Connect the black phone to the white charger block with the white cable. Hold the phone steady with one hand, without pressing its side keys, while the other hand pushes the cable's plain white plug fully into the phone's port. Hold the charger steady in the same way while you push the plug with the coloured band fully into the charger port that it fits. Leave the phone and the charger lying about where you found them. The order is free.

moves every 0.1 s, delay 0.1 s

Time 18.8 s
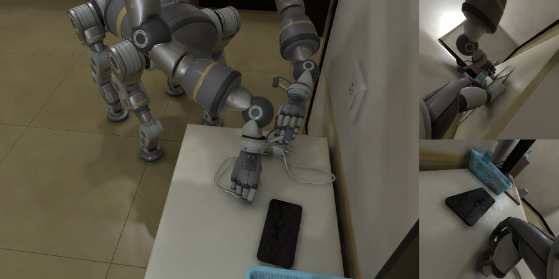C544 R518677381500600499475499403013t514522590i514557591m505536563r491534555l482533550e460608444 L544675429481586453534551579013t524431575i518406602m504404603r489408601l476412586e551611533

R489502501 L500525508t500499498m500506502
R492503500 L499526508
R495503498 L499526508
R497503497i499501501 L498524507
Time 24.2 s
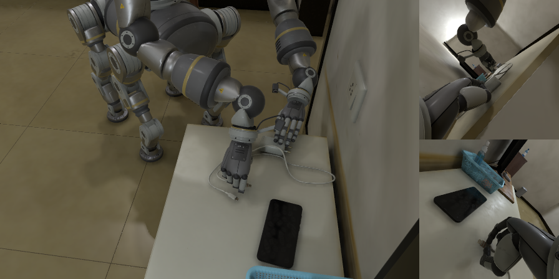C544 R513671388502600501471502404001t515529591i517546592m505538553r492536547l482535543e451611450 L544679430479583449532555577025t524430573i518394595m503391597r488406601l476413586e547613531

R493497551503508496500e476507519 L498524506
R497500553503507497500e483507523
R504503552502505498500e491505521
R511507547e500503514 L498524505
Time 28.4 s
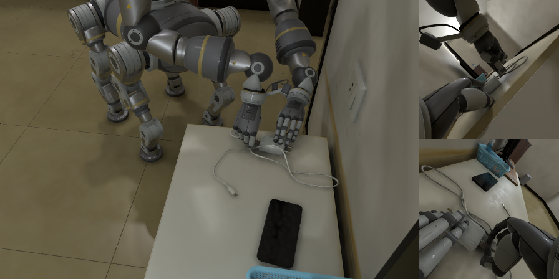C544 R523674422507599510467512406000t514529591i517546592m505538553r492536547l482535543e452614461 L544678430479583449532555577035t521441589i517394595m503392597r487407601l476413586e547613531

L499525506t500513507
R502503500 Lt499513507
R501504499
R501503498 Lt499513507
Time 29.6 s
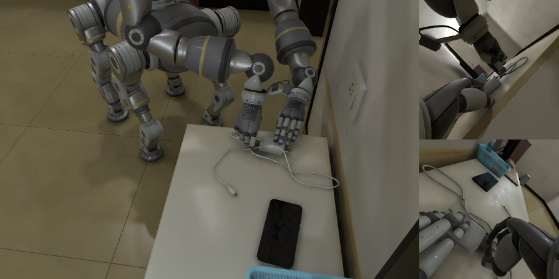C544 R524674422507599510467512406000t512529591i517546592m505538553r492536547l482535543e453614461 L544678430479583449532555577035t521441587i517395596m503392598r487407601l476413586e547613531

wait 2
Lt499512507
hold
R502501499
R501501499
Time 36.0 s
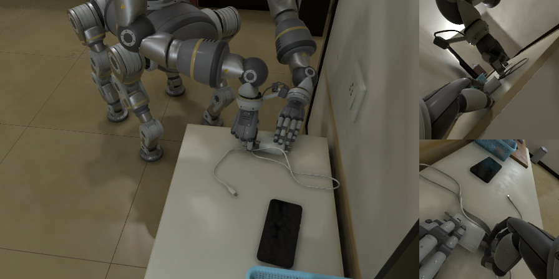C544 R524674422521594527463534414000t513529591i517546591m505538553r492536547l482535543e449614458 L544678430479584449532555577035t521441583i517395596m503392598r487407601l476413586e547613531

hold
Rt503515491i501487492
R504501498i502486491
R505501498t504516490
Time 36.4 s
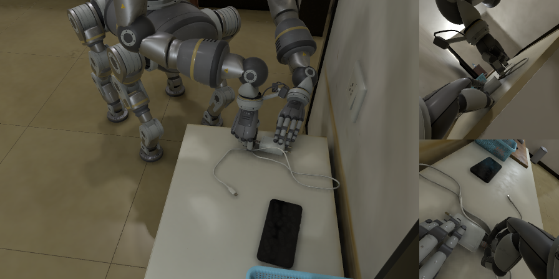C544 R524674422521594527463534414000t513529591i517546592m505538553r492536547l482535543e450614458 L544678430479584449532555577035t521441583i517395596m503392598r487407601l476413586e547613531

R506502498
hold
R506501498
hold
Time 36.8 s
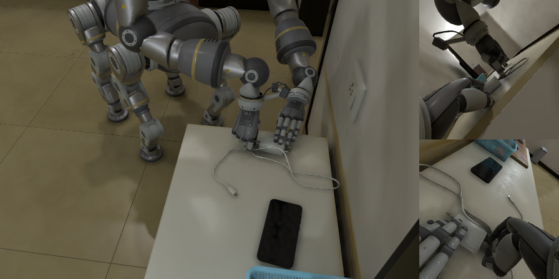C544 R525675422521594527463534414000t512530591i516545592m505537553r492536547l482535543e450614458 L544678430479584449532555577035t521441583i517395596m503392598r487407601l476413586e547613531

hold
hold
Rt506521485i504481485
R506501499t507525482i506478482
R507500498
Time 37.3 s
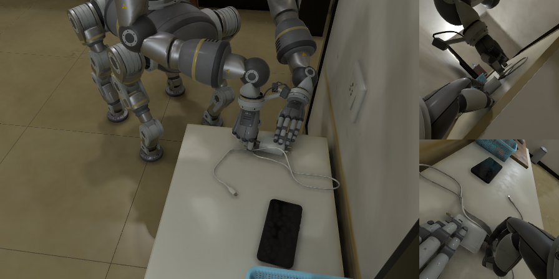C544 R525674422521594527462534414000t511530591i516545591m505537553r492536547l482535543e451613458 L544678430479584449532555577035t521441583i517395596m503392598r487407601l476413586e547613531

R508500498t507525481i505478481
R508500499t508525481i506477481
R509500499
R509500499
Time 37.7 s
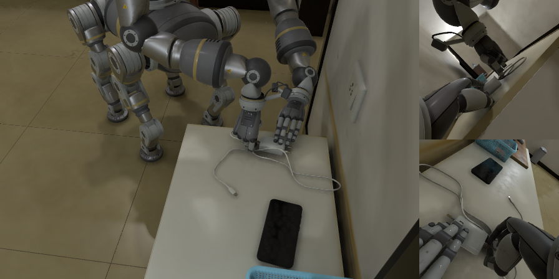C544 R526674422521594527462534414000t509532591i516546592m505537553r492536547l482535543e451613457 L544678430479584449532555577035t521441583i517395596m503392598r487407601l476413586e547613531

R509500499
R508500499 Lt499511507
R508500499
hold
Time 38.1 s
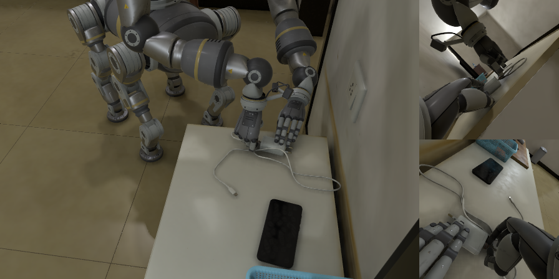C544 R526674422521594527462534414000t509532591i516546592m505537553r492536547l482535543e452613457 L544678430479584450531555578035t521441583i516395596m502392598r486407601l476413586e547613531

hold
R507500500500504499500
R507500500500508499500
R508500501500509499500
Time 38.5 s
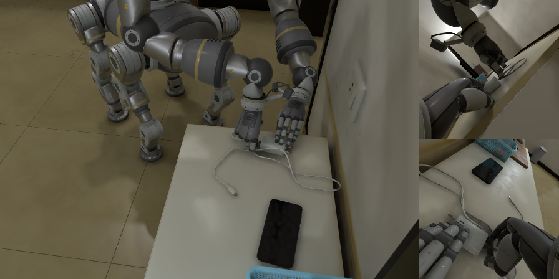C544 R526674422522594526459534415000t509532591i516546592m505537553r492536547l482535543e453614458 L544678430479584449532555577035t521441583i516395596m502392598r486407601l476413586e547613531

R508500501500509499500
R509500501500508499500
R509500500500507499500i506476479
R509499500500505499500
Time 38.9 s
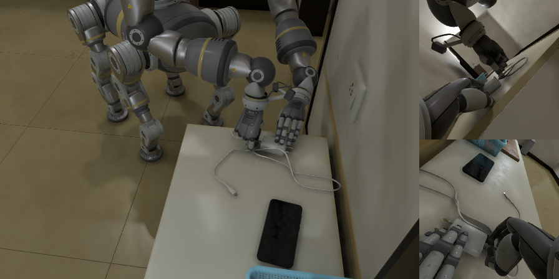C544 R527674422525594523448533421000t508532591i516546592m505537553r492536547l482535543e455614460 L545678430479584450531555578035t521441583i516395596m502392598r486407601l476413586e547613531

R509499499500503499500
R509499499
R510499499
hold
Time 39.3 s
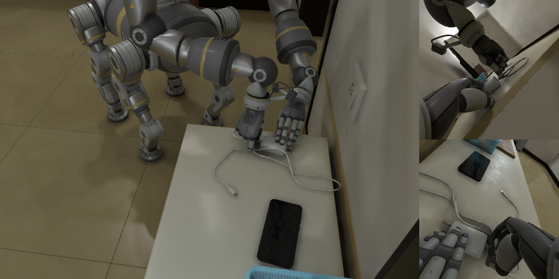C544 R528674422526594522445533424000t506533591i516546592m505537553r492536547l482535543e457614461 L545678430479584450531555578035t521441583i516395596m502392598r485407601l476413586e547613531

hold
hold
hold
R503500500501500500500
R499502501
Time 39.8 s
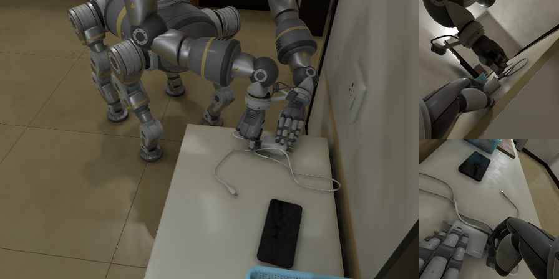C544 R528674422526594522445533424000t506533591i516546592m505537553r492536547l482535543e457614461 L545678430479584449531555578035t521441583i516395596m502392598r485407601l476413586e547613531

hold
hold
R501502500
hold
Rt511524481i505476480
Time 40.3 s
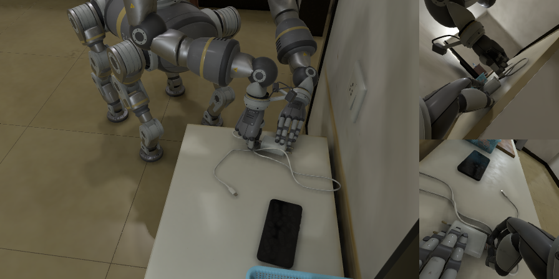C544 R527674422527594522445534424000t507533591i516545592m505537553r492536547l482535543e456614461 L545678430479584449531555578035t521441583i516395596m502392598r485407601l476413586e547613531

Rt510517487i504483487m500500502r500500501l500500501
Rt507503496i500498496m500499506r500499503l500499503
Rt506492500i499509499m500499507r500498507l501498505
Rt506490501i498511500m500500506r500499504l501498506
Rt506490502i498511501m500500504
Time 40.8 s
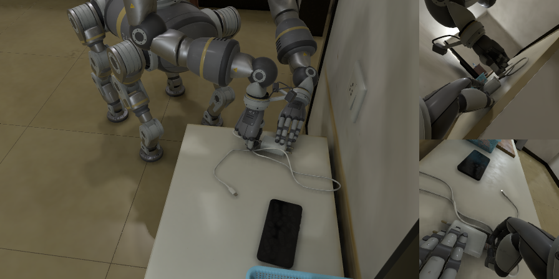C544 R527674422527594522445534424002t511529590i515550590m505536559r492534552l482533547e456614461 L545678430479584449531555578035t521441583i516395596m502392598r485407601l476413586e547613531

Rt503495500i499505501r500500502l500500501
Rt501499499i500501500l500500501
Rt500501499i500499500
Rr500500502
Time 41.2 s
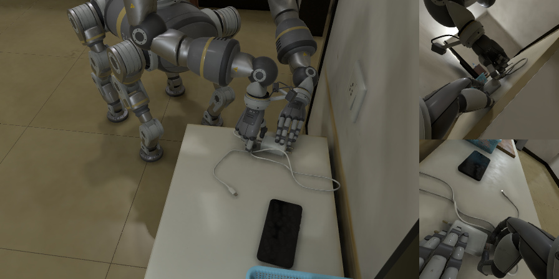C544 R527674422527594522445534424012t514522591i514557592m505536562r492534554l482533550e456614461 L545678430479584449531555578035t521441583i516395596m502392598r485407601l476413586e547613531

R500502500500499501500
R498502500497497503500
R496502501494495505500
R496502502493494507500e498500496
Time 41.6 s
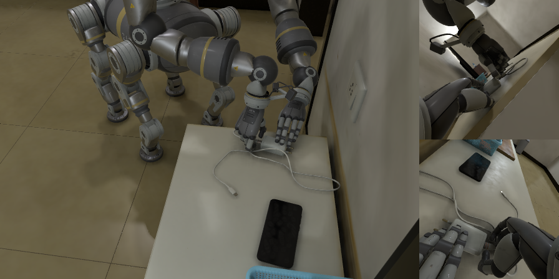C544 R526674423522596519447528420011t514523591i514556592m505536562r492534556l482533550e456614461 L545678430479584449531555578035t521441583i516395596m502392598r485407601l476413586e547613531

R496502502492492509500
R496503501491491509500
R496503502491492509500
R497502502491492509500
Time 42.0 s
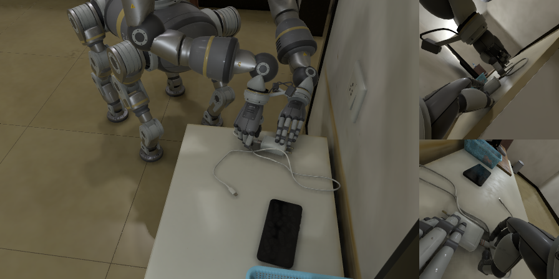C544 R524674423508599508454511412011t514523591i514556592m505536562r492534556l482533550e455614460 L545678430479584449531555578035t521441583i516395596m502392598r485407601l476413586e547613531

R497502502491492508500
R498502501495495505500
hold
R501502499500500501500
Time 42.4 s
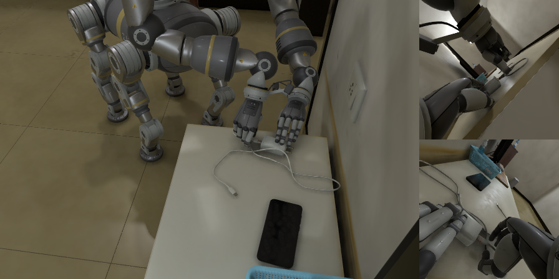C544 R523674424500600500460500408011t514523591i514556592m505536562r492534556l482533550e455614460 L545678430479584449531555578035t521441583i516395596m502392598r485407601l476413586e547613531

hold
hold
R500503498500498500500t500501500i500498500
R499503496500497500500t500504500i500495500
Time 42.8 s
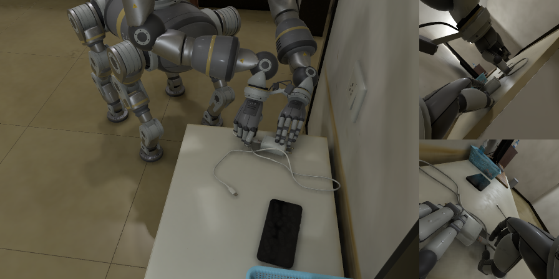C544 R523674424500600500461500408011t514523591i514556592m505536562r492534556l482533550e455614460 L545678430479584449531555578035t521441583i516395596m502392598r485407601l476413586e547613531

R498503495501496500500
R499502496501496500500t500504500i501495500
Ri501495500
Ri501495500
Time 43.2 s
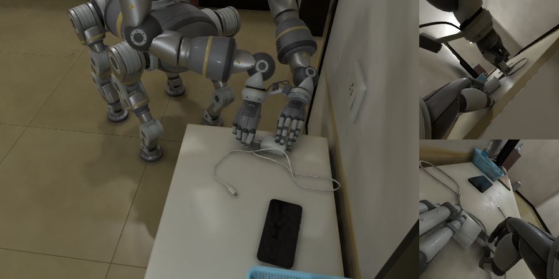C544 R522674423500600500466500406003t514527591i515549592m505536562r492534556l482533550e453614459 L545678430479584449531555578035t521441583i516395596m502392598r485407601l476413586e547613531

Rt500502500i500495500
Rt500502500i500495500
Rt500503500i500495500
Rt500504500
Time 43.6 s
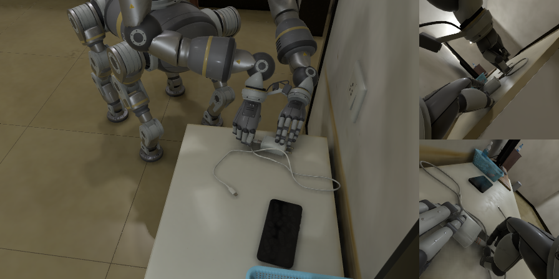C544 R522674423500600500466500406000t514529591i516545592m505536562r492534556l482533550e453614459 L545678430479584449531555578035t521441583i516395596m502392598r485407601l476413586e547613531

Rt500505500
Rt501505498i501495497
Rt501505497i501494496m500500499r500500499l500500499
Rr500500498
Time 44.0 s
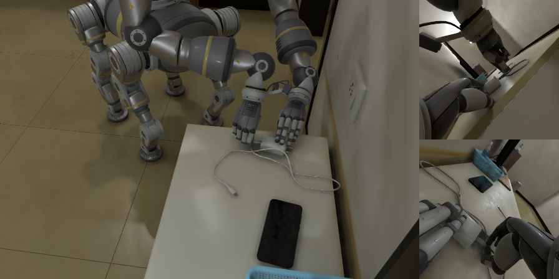C544 R522674423500600500466500406000t514531591i516543592m505536561r492534555l482533550e453614459 L545678430479584450531555578035t521441583i516395596m502392598r486407601l476413586e547613531

Rm500500498l500500498
Rt501505497i502494496r500500498
Rt501506497i502493496l500501499
R502502500500502500500
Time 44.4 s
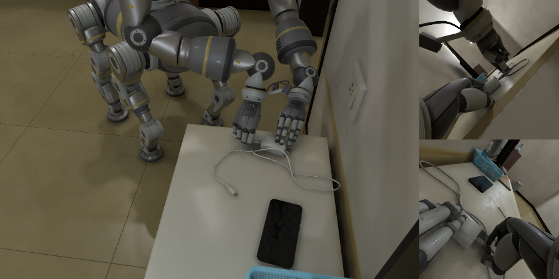C544 R522674423500600500466500406000t515531591i520543592m505536560r492534553l482533548e453614459 L545678430479584450531555578035t521441583i516395596m502392598r486407601l476413586e547613531

R504502501500503500500t501508496i498493495m500500499r500500499l500501499
R507501502500503500500
R507501502500503500500t500509495i498491494m500500498
R506501500
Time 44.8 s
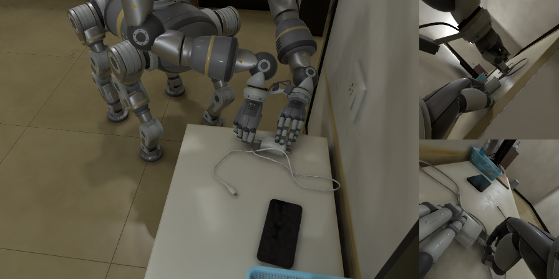C544 R523674424499600500461500408000t513532590i516543592m505536558r492534552l482534547e456614460 L545678430479584450531555578035t521441583i516395596m502392598r486407601l476413586e547613531

R507500498t502510495i502489493r500501499l501500499
R509500498
R511500498t503511494i502488491
R512500498
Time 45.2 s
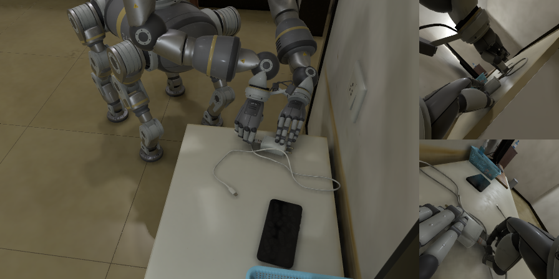C544 R524674423499600500460499408000t512533590i516543593m505536558r492535551l482534546e457614460 L545678430479584450531555578035t521441583i516395596m502392598r486407601l476413586e547613531

R512500497t504512493i503486490m500501499r500500499
hold
Rt504513492i503485489l500500499 L496525507
Lt499511507
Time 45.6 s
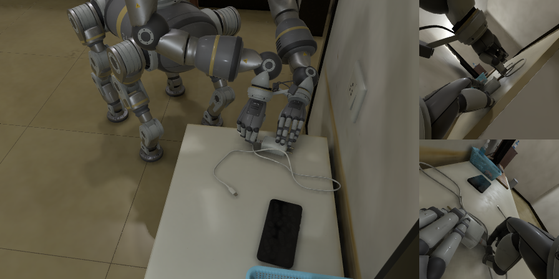C544 R525674423499600500460499408000t512533590i516543593m505537557r492535551l482534546e458613460 L545678430479584450531555578035t521441583i516395596m501392598r485407601l476413586e547613531

Rt505514491i504484488m500500499r499500499
Rt505515490i504484487
R505501499
R502502499501500500500t505516489i504483486r500501499
R499502500501500501500
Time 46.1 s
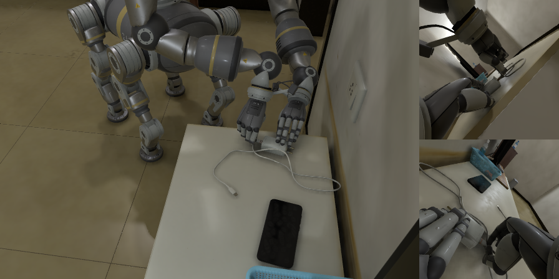C544 R524674423499600500460500408000t512533590i516543592m505537556r491535550l482534545e458613460 L545678430479584450531555578035t521441583i516395596m502392598r485407601l476413586e547613531

R497502501t505517489i505482485m500500499l500500499
R497503501t505518488i505482484
Lt499511507
Rt505519487i505481483m500500499r500500499l500501499
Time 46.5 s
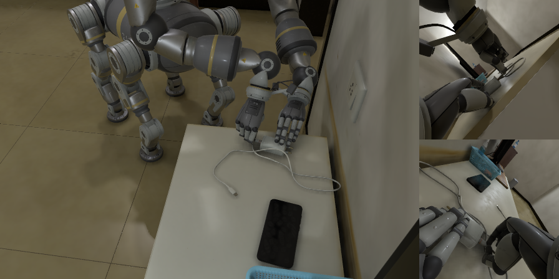C544 R524674424499600500460500408000t513533590i516543592m505537555r492535549l482534544e457614460 L544678430479584450532555578035t520441583i517395596m503392598r486407601l476413586e547613531

hold
hold
Rt504511500i502489498m500500501r500500501l500500501
Rt499485515i497518514m500501503r500500503l501498504 L497524507
Rt499461514i497543512m500500504r500499503l501497504
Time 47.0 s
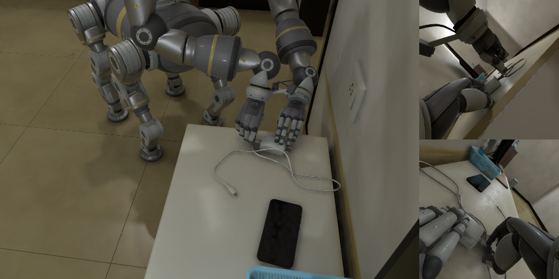C544 R523674424499600500460500408000t514533596i515544598m505537555r492535550l482534545e457614460 L544678430479584450532555578035t520441583i517395596m502392598r486407601l476413586e547613531

R500503500t499456507i496546506m500499507r500498504l501499504
Rt500467498i500537497r500498503l500500503
Rt500486497i501526491r500499503
Rt500496499i503516493
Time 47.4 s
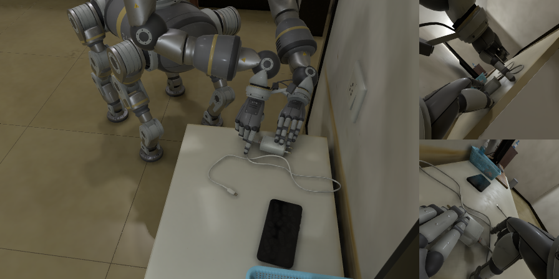C544 R523674424498600500460499408062t513489603i512591603m505536562r492533554l482533549e457614460 L544678430479584450532554578035t520441583i517395596m502392598r486407601l476413586e548613531

Ri502510495
Ri500499501r500501501
Ri499494503
Ri499493503
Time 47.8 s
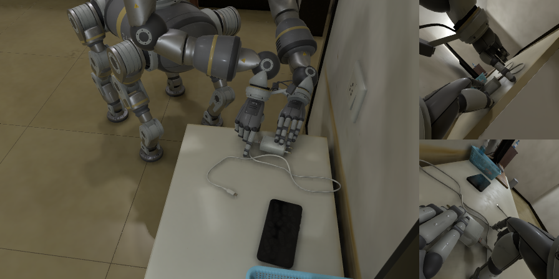C544 R523674424499600500460500408064t513489603i513594602m505536562r492534555l482533550e457614460 L544678430479584450532554578035t520441583i517395596m502392598r486407601l476413586e548613531

hold
Ri500498501
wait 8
R500500499
R499486498e494499494
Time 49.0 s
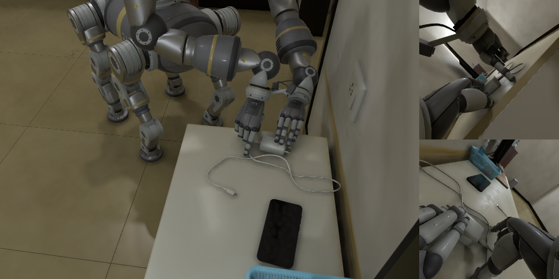C544 R523673424499600500460500408061t513489603i513589604m505536562r492534555l482533550e457614460 L544678430479584450532554578035t520441583i517395596m502392598r486407601l476413586e548613531

R498474494500498501500
R501476482498489504500
R505487471497479507500
R508493463497474509500
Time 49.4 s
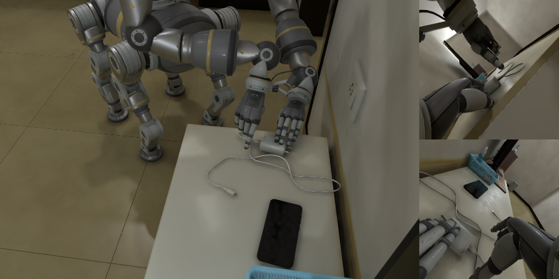C544 R523664417494600497475495403061t513489603i513589604m505536562r492534555l482533550e453612453 L544678430479584450532554578035t520441583i517395596m502392598r486407601l476413586e547613531

R508495461497473509500
R509495460497473508500e495487466
R508496459496474508500e495485466
R508496459496474509500
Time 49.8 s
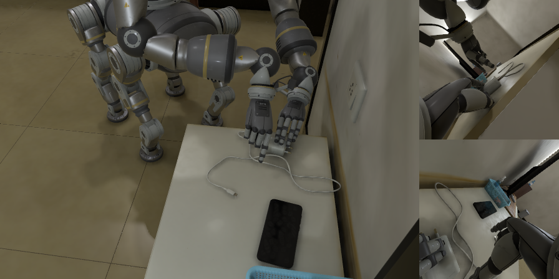C544 R526661402485598488511490401061t513489603i513589604m505536562r492534555l482533550e452607439 L544678430479584450532554578035t520441583i517395596m502392598r486407601l476413586e548613532

R508497460497473509500
R508501460497473508500
R508505460497473508500
R507508461497473508500
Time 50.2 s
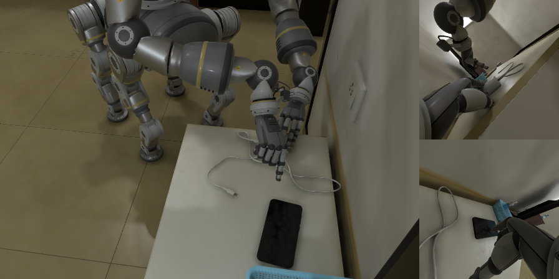C544 R529659385479595476549489414061t513489603i513589604m505536562r492534555l482533550e450600428 L544678430479584450532554578035t520441583i517395596m502392598r486407601l476413586e547613531

R506509460497474508500e503481477
R506510460496474508500e506480478
R506509460496474508500
R506509464497475508500
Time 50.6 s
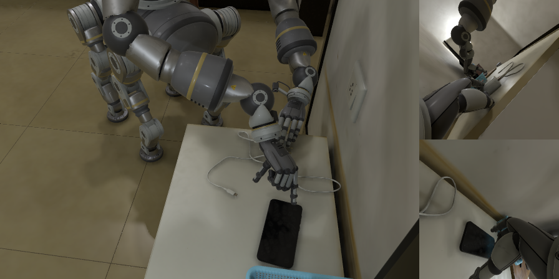C544 R531662368480590462579493440061t513489603i513589604m505536562r492534555l482533550e453592419 L544678430479584450532554578035t520441583i517395596m502392598r486407601l476413586e547613531

R505508467498477507500
R504507474498482506500
R503506480498487504500
R503504489499493502500
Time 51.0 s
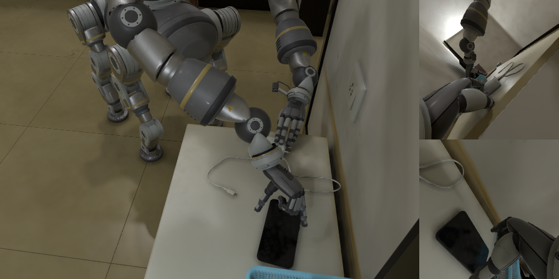C544 R533664355484587453594500466061t513489603i513589604m505536562r492534555l482533550e460586415 L544678430479584450532554578035t520441583i517395596m502392598r486407601l476413586e547613531

R501503495
R501503499501499500500
hold
hold
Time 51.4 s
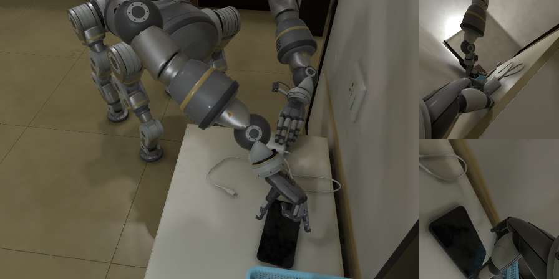C544 R533664353485586452596500471061t513489603i513589604m505536562r492534555l482533550e461585414 L544678430479584450532554578035t520441583i517395596m502392598r486407601l476413586e547613531

hold
hold
R500505500
hold
hold
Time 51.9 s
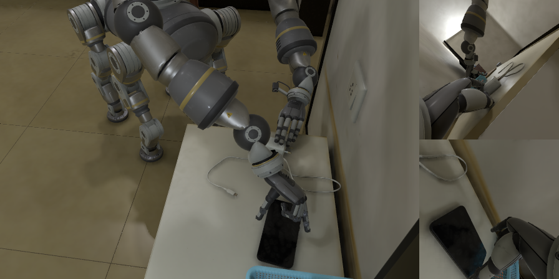C544 R533664353485587452596500471061t513489603i513589604m505536562r492534555l482533550e461585414 L544678430479584450532554578035t520441583i517395596m502392598r486407601l476413586e547613531

hold
R501511499
R501519498500501500500
R500521498
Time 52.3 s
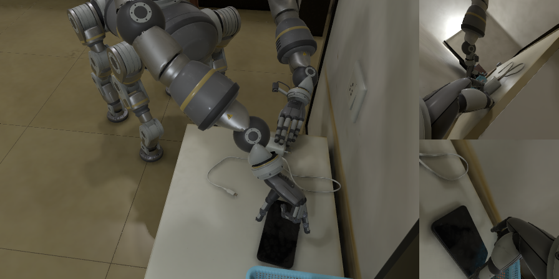C544 R533668353485587452595500470061t513489603i513589604m505536562r492534555l482533550e464586416 L544678430479584450532554578035t520441583i517395596m502392598r486407601l476413586e547613531

R500519498
R501516499
R501513499
R500508499
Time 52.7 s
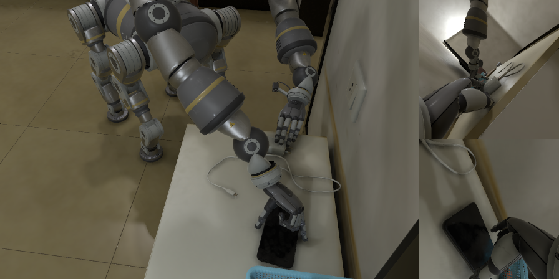C544 R533673353485586452595500470061t513489603i513589604m505536562r492534555l482533550e471588420 L544678430479584450532554578035t520441583i517395596m502392598r486407601l476413586e547613531

hold
R500504499
hold
R501503499
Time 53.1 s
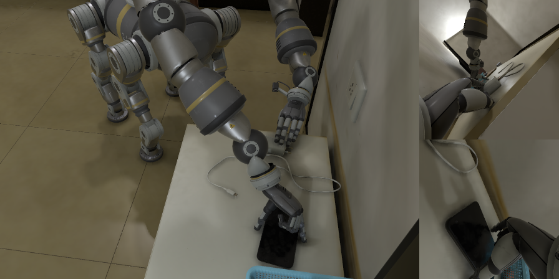C544 R533674353485586452595500470061t513489603i513589604m505536562r492534555l482533550e472588420 L544678430479584450532554578035t520441583i517395596m502392598r486407601l476413586e547613531

Rt500507502i500498501
Rt500509501i499495502
hold
Ri500495501
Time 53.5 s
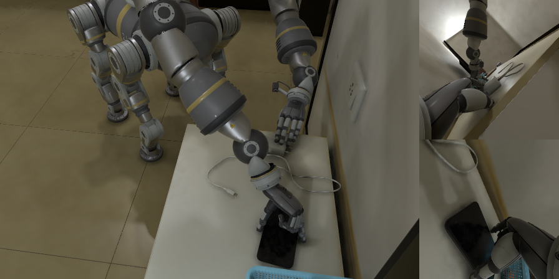C544 R533674353485586452595500470050t513497604i512584605m505536562r492534555l482533550e472588420 L544678430479584450532554578035t520441583i517395596m502392598r486407601l476413586e547613531

Rt500503501i500496501
Rt500517502i500485503m500500498r500500498l500500499
Rt501532499i501472501m500500497l501500498
Rt501540496i502465499r500500497
